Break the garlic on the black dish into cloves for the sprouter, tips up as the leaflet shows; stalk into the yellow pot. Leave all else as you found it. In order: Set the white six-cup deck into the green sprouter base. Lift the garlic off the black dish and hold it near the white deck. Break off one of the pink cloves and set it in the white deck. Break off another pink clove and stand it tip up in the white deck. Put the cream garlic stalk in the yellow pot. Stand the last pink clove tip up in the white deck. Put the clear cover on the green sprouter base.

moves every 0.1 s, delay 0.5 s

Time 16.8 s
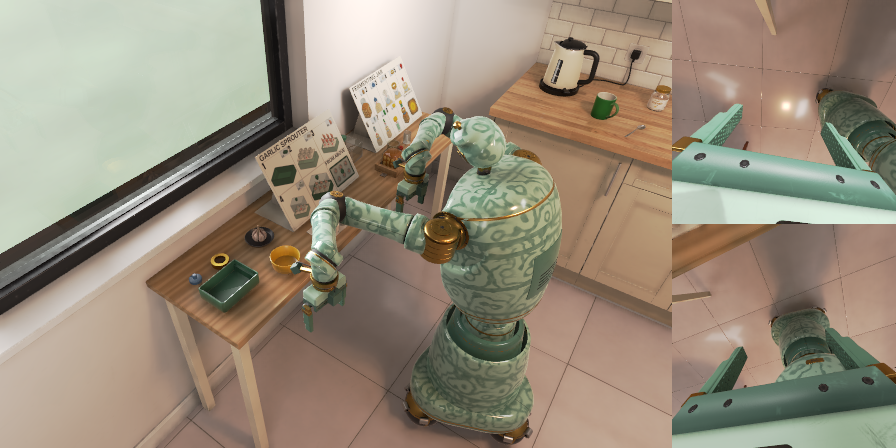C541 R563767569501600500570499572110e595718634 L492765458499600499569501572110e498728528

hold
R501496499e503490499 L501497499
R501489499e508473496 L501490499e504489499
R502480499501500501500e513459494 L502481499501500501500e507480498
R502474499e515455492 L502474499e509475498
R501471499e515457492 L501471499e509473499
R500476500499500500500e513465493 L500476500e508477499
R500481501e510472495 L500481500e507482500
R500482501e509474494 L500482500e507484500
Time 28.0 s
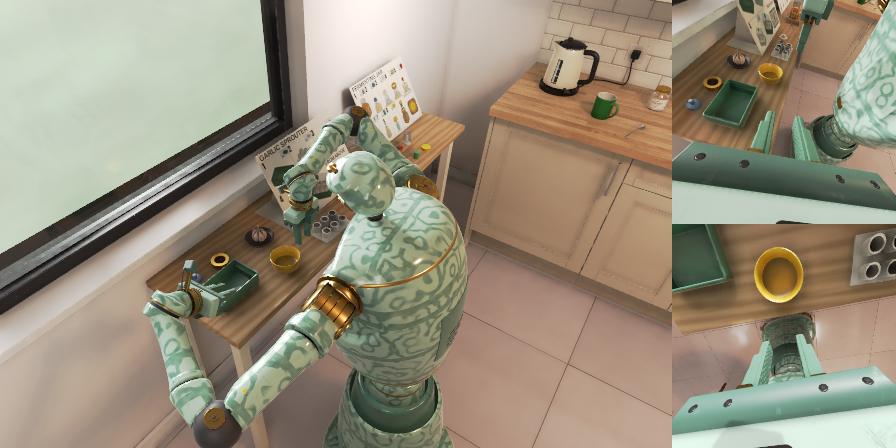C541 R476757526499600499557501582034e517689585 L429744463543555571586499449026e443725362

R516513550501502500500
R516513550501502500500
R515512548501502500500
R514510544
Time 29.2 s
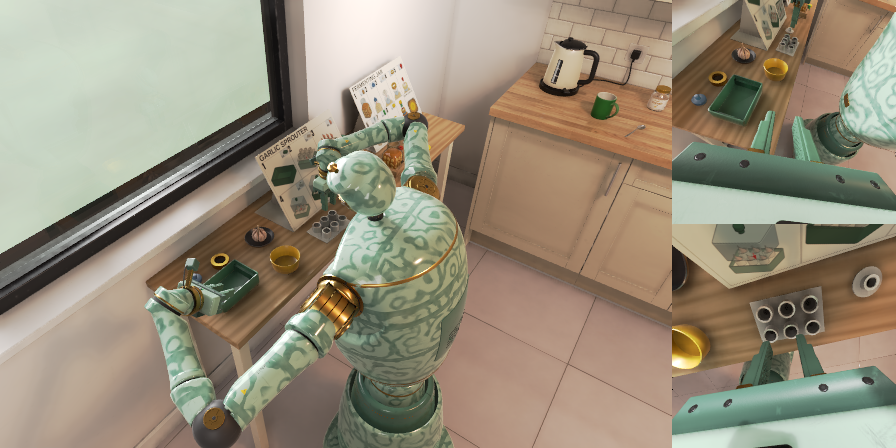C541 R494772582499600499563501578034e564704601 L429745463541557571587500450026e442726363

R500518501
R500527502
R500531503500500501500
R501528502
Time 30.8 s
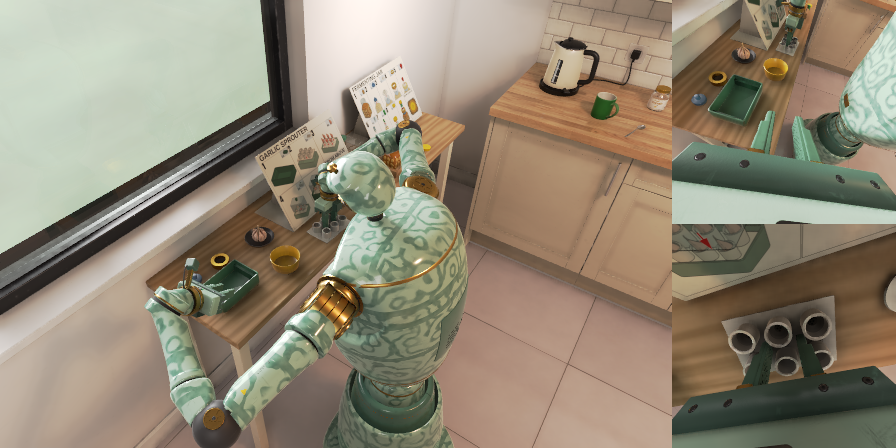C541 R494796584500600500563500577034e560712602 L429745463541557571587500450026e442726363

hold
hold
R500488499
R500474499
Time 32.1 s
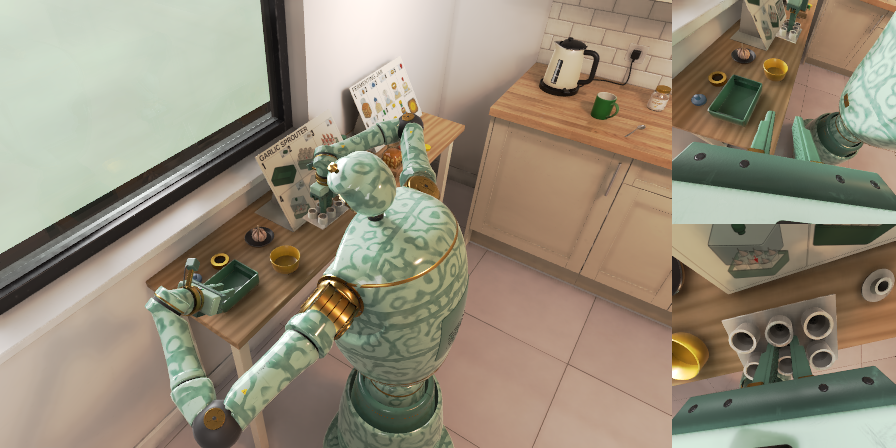C541 R490776580500600500563500577017e560705601 L429745463541558571587500450026e442726363

R459499460
R459499460
R459499460499499501500
R459499460
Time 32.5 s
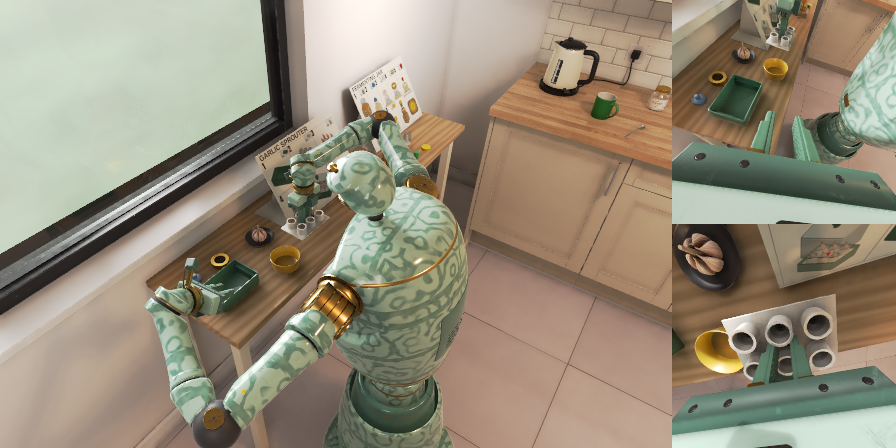C541 R472775563500600500562500578017e537701598 L429745463541558571587500450026e442726363

R458499460500499501500
R458499460
R459499461500499501500
R459499461500498502500
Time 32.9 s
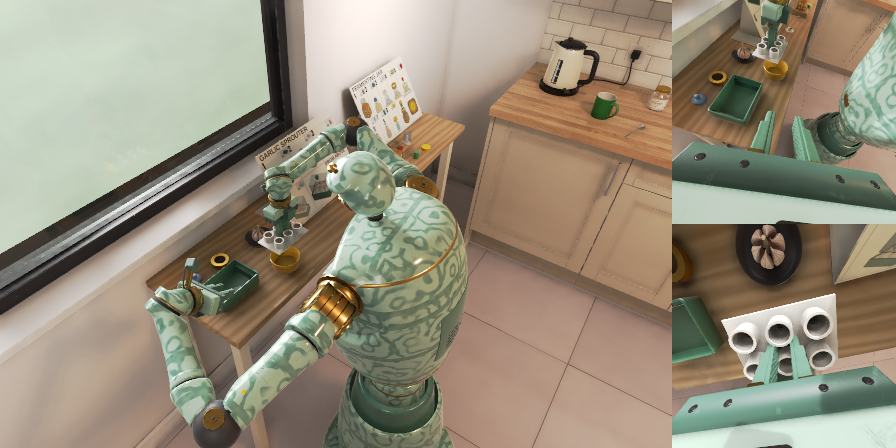C541 R455774546500600500561499579017e515701588 L429745463541558571587500450026e442726363

R459500461
R463506466
R469513474
R479518485
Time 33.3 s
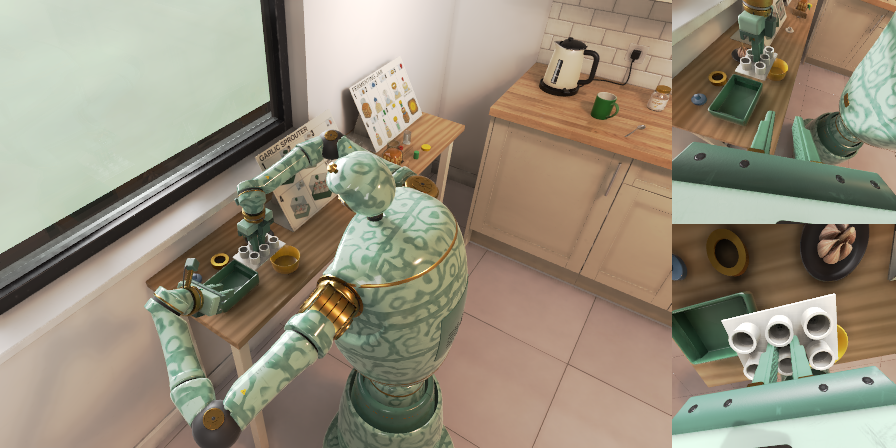C541 R437774529501600500560499580017e497702572 L429745463541558571587500450026e442726363

R489518494
R496511500500499501500
hold
R500500500
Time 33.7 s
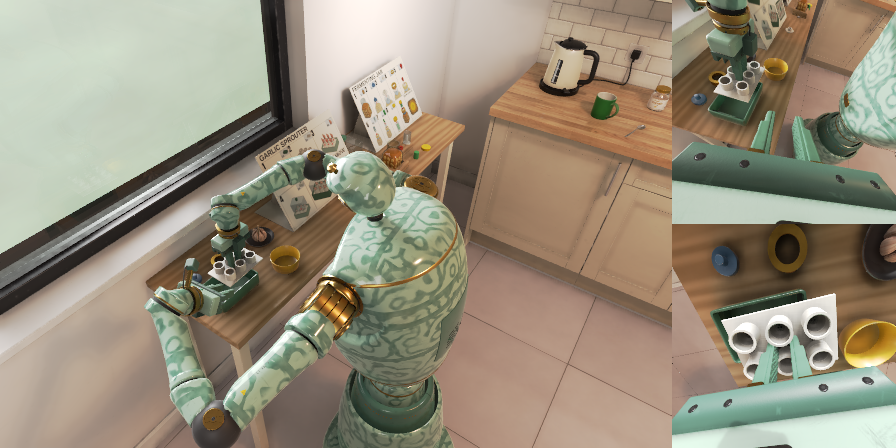C541 R421776514501600500559500581017e485707551 L429745463541558571587500450026e442726363

hold
hold
hold
R501500500500501500500
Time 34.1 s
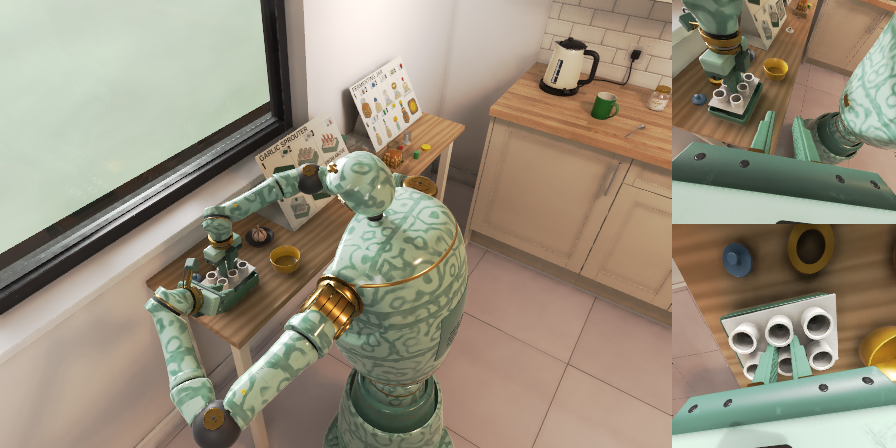C541 R417782511500600500558500581017e481713542 L429745463541557571587500450026e442726363

R501501498
R502502496500501500500
R502502495500502500500
R501502496
R501503498
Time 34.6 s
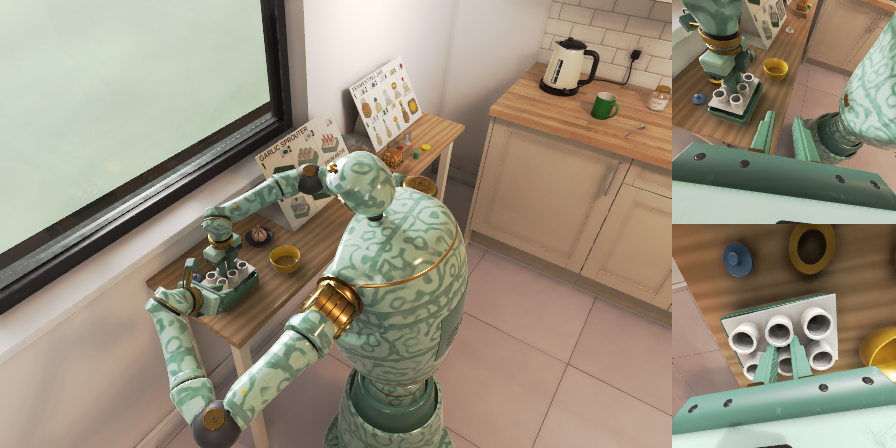C541 R417782511500600500558500581017e481713542 L429745463541557571587500450026e442726363

R501504499
R500505500
R501499500
R500499500
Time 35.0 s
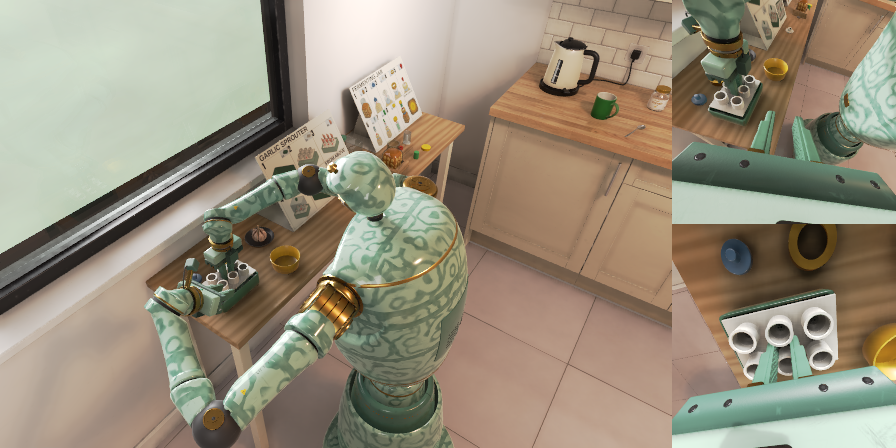C541 R417783509500600500560500580017e481714542 L429745463541557571587500450026e442726363

hold
hold
hold
hold
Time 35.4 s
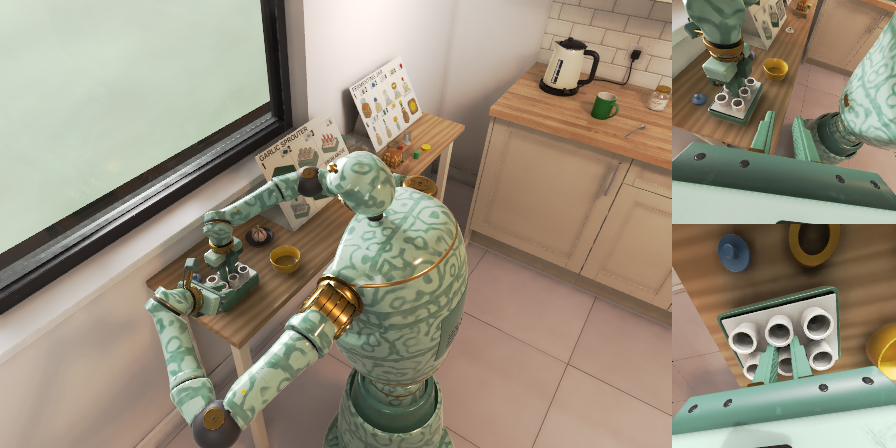C541 R417785509500600500560500580017e481715541 L429745463541557571587500450026e442726363

hold
R500498500
R500497499
R500497498
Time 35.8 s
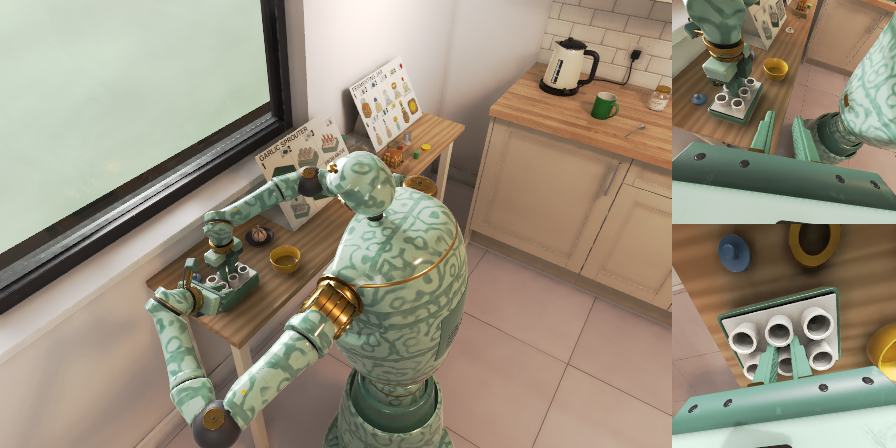C541 R417785509500600500560500580017e481714541 L429745463541557571587500450026e442726363

hold
R500500500
R500503500
R501504500
R501504500
R500504500
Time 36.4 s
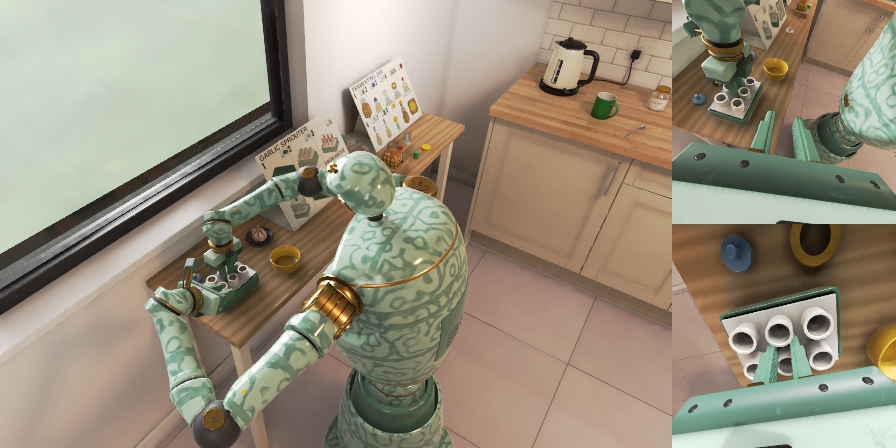C541 R417784508500600500560500580017e481714541 L429745463541557571587500450026e442726363

R500505500
R501505500
R501504500
R501504500
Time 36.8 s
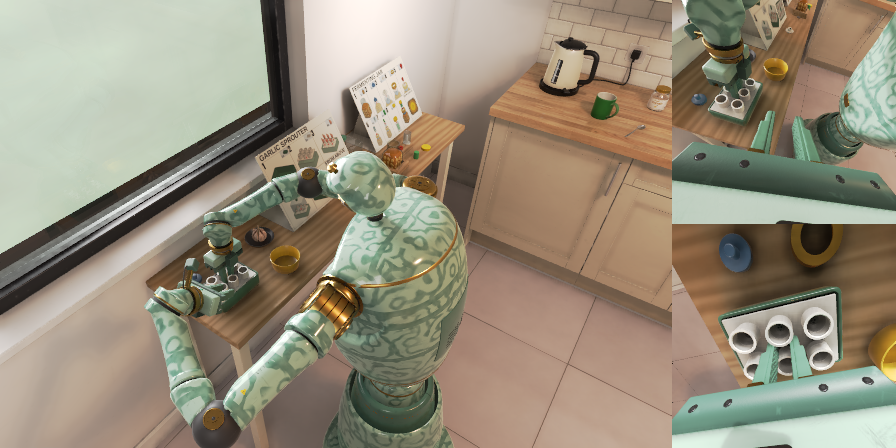C541 R417786509500600500560500580017e481715541 L428745463541557571587500450026e442726363

R500504500
R501499500
hold
R500499500
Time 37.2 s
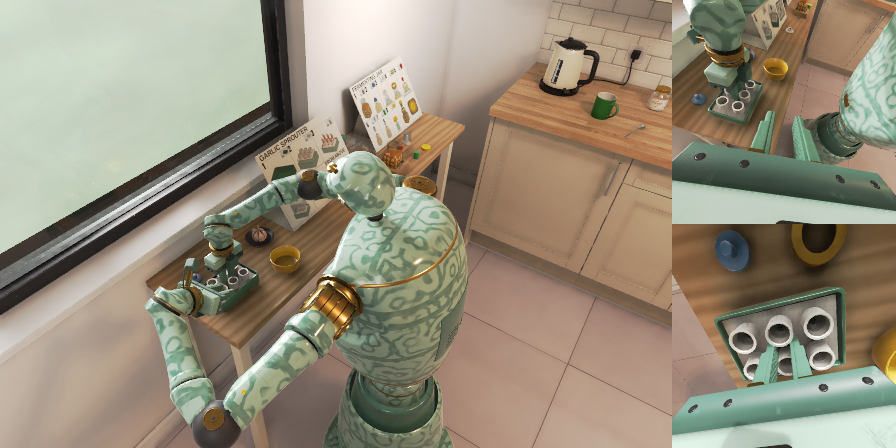C541 R417788509500600500560500580017e481716540 L429745463541557571587500450026e442726363

hold
hold
hold
R500499500500500500517
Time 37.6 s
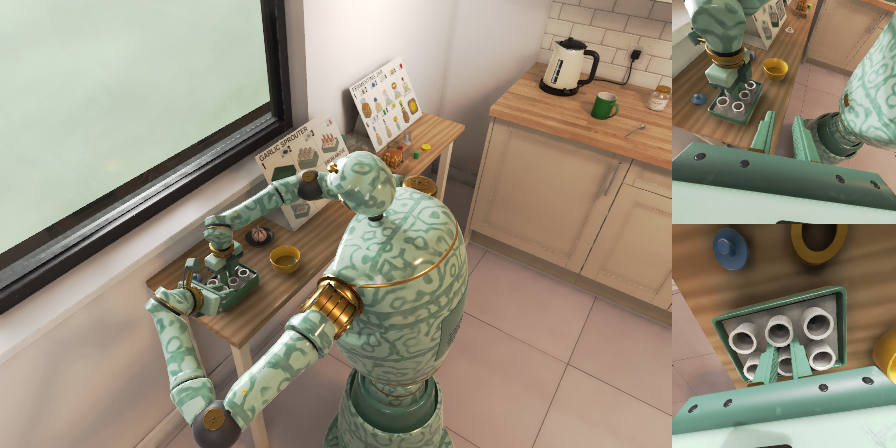C541 R417788508500600500560500580017e481717540 L429745463541557571587500450026e442726363

hold
hold
hold
R501499500
R501490500
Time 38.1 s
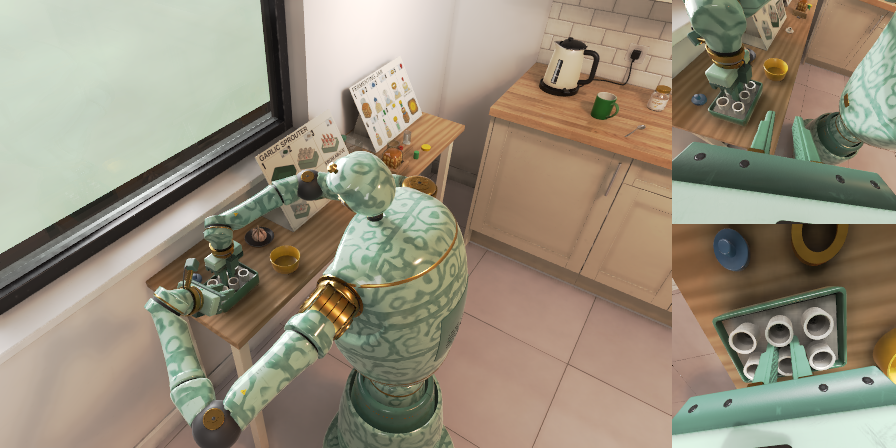C541 R417788508500600500560500580017e481717540 L429745463541557571587500450026e442726363

R501479501500501500496
R503469508
R506464517500502500500
R510473531500505500500
R513485543500507500500
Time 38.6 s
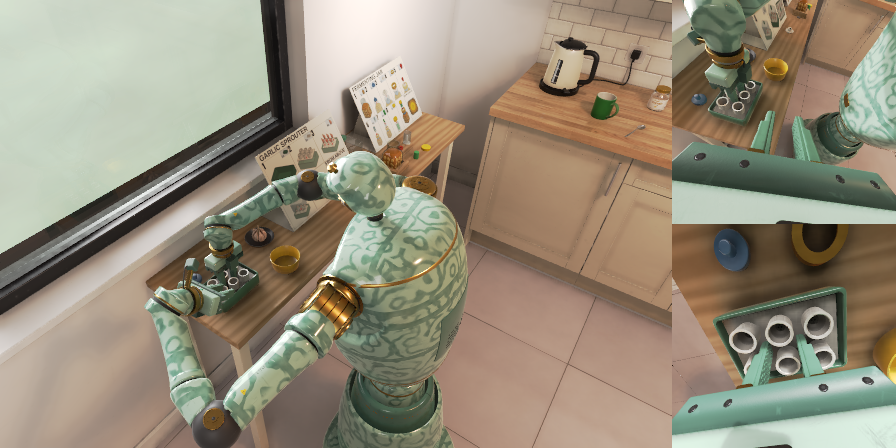C541 R417788508500600500560500580034e481717540 L429745463541557571587500450026e442726363

R514493550500507499500
R515495551500507499500
R515495550500507500500
R515494550500507500500
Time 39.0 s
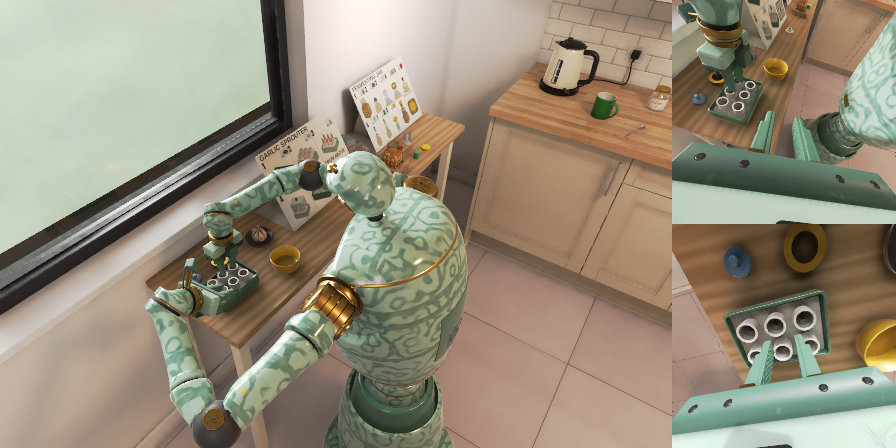C541 R418777512500600500562500579030e482709545 L429745463541557571587500450026e442726363

R515494550500507499500
R515494549500507499500
R514494547500507500500
R513495543500506500500
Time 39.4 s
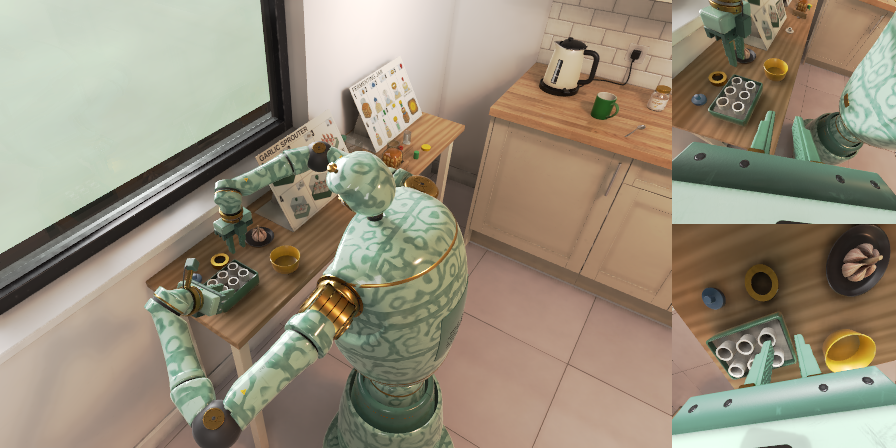C541 R423772532500600500569500572030e490704561 L428745463541557571587500450026e442726363

R510496533501505500500
R507497522501503500500
R504499511
R502499504500501499500
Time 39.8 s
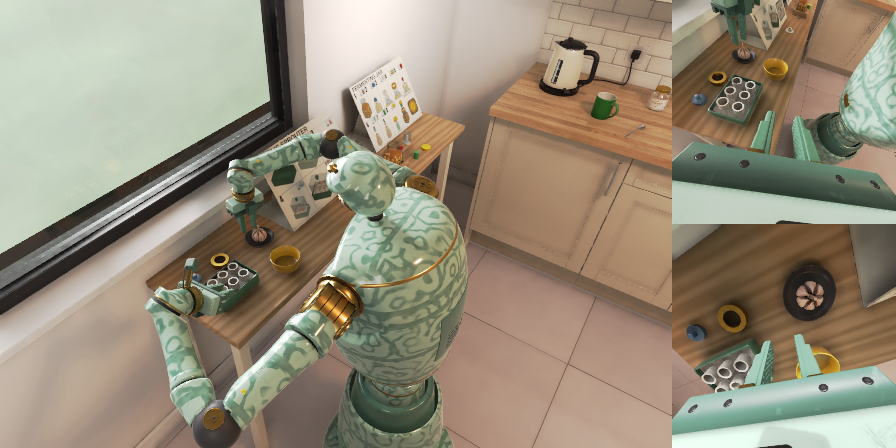C541 R430770553500600500576500564030e499702574 L429745463541557571587500450026e442726363

hold
R500499499500500500500
hold
hold
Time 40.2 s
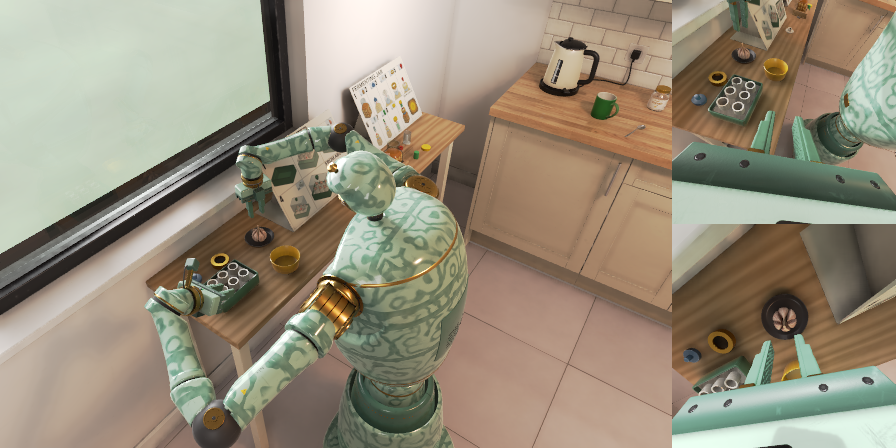C541 R434768568499600500581500559030e505701580 L429745463541557571587500450026e442726363

R500509499
R499519499
R498524499
R498524499
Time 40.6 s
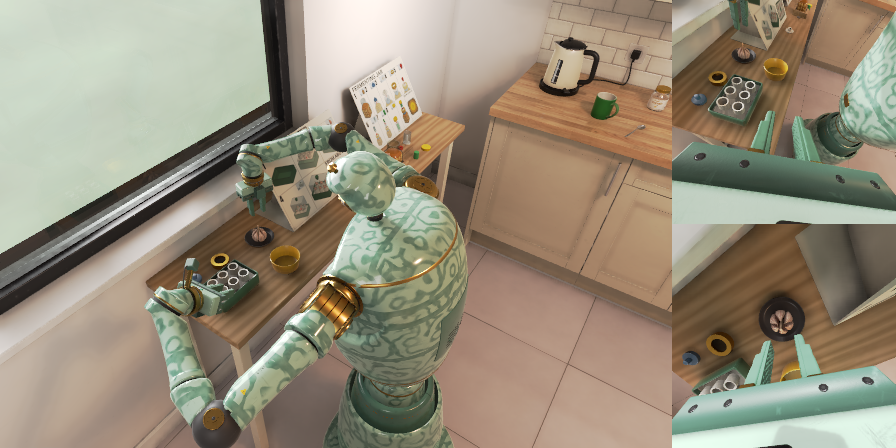C541 R434768569500600500581500558030e505701580 L429745463541557571587500450026e442726363

R499521498
R500517499
R500513500
R500512500
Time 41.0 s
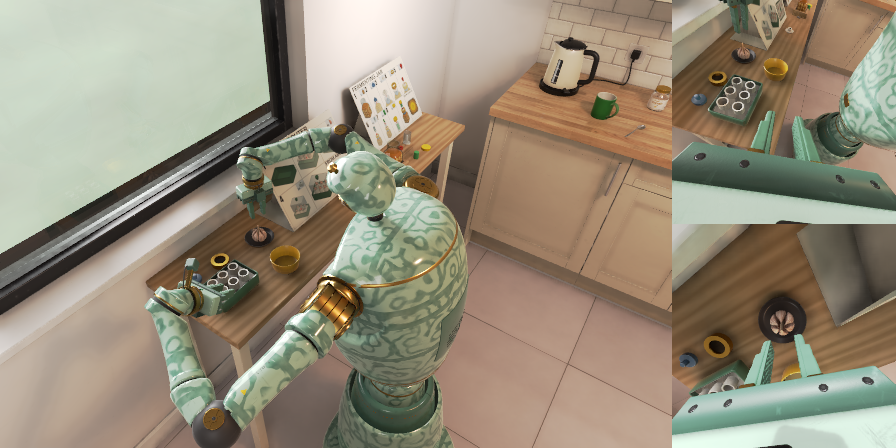C541 R434772568500600500581500558030e505703580 L429745463541557571587500450026e442726363

R500507500
hold
R501499500
R501499500500500500470
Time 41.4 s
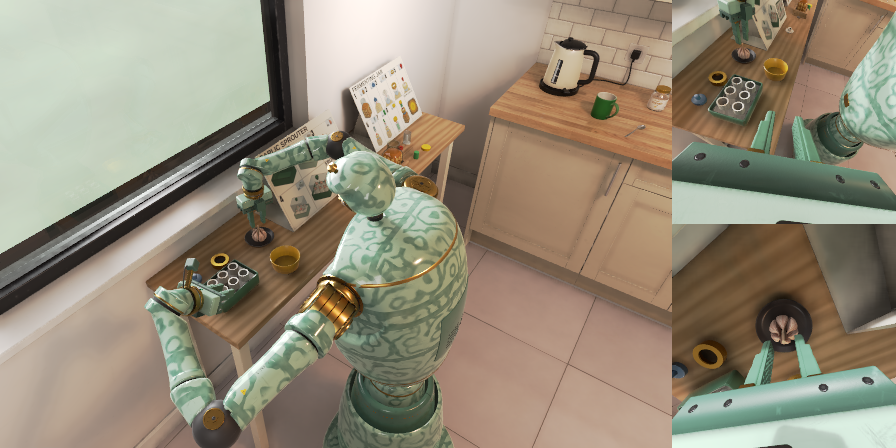C541 R433781568500600500581500558030e503709580 L429745463541557571587500450026e442726363

hold
hold
hold
hold
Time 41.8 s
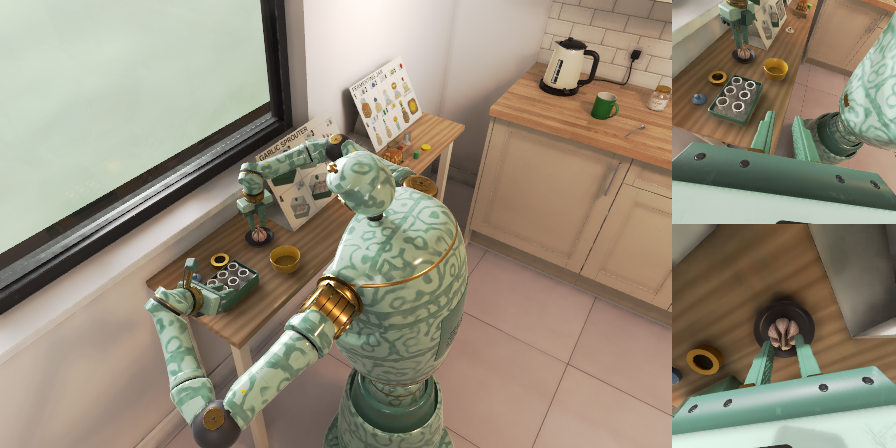C541 R433785568500600500581500558030e503711580 L429745463541557571587500450026e442726363

hold
R500490500 L497502510502500499500
R500479499 L494504521503500498500
R500468495 L490507534505500497500
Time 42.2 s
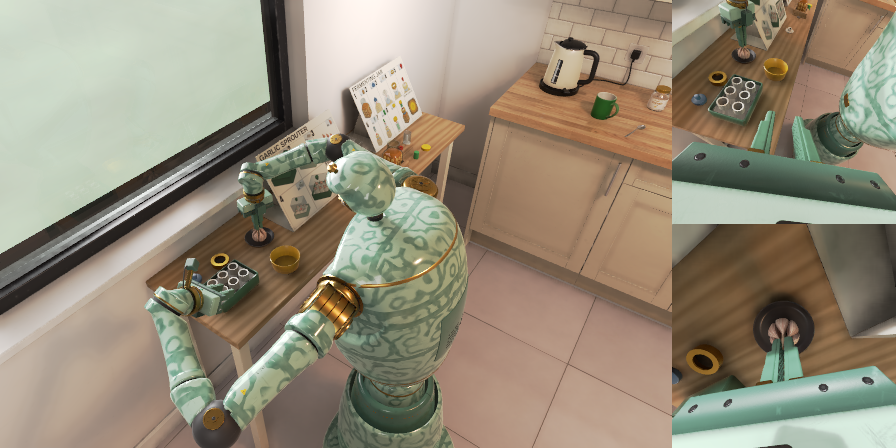C541 R433785568500600500581500558004e503711580 L429745463541557571587500450026e442726363

R500461489 L488509543507500497500
R498463477 L487510547507499496500
R497469465 L486510548507499496500
R496474459 L485510549508499496500
R495475457 L486510549509499496500
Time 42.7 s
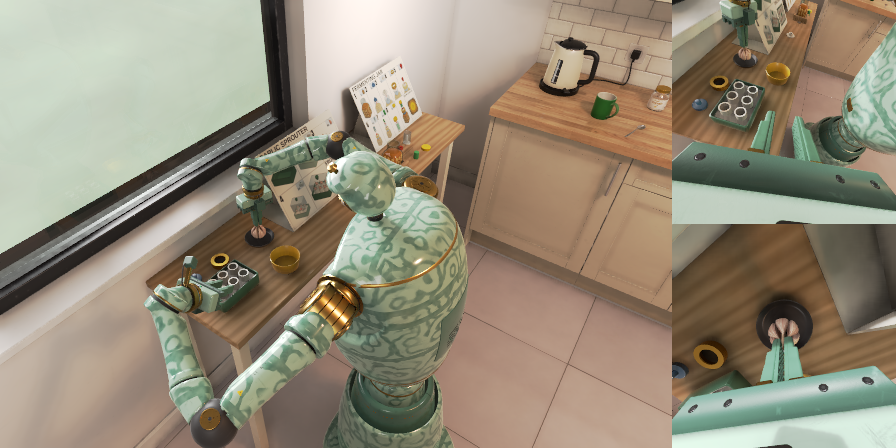C541 R433779568500600500581500558004e503708580 L427746469542554572586500450026e439732367

R495476457 L492508547511499494500
R496476457499501500500 L498506542514499493500
R496478460 L503504535516499492500
R497481464 L507502528516499492500
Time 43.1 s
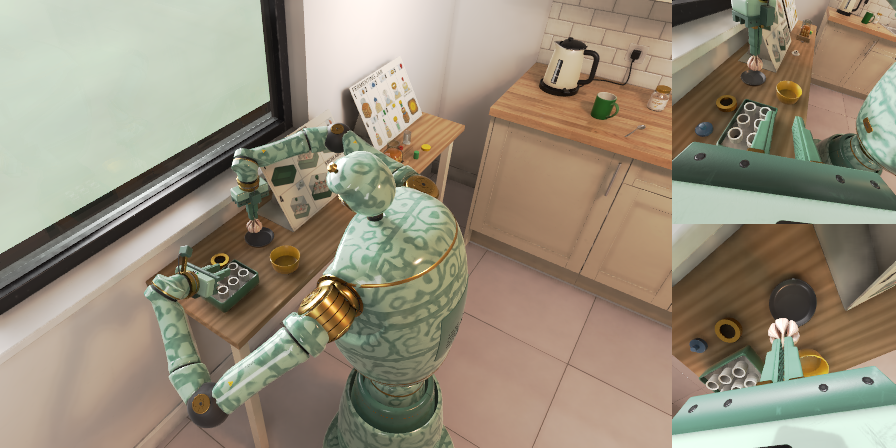C541 R432764557500600501581500558004e502699577 L421751490546544577586500449026e431747385

R497485473 L509501521514499492500
R498489483 L508500515511499494500
R500494492 L505500508506499497500
R500498497
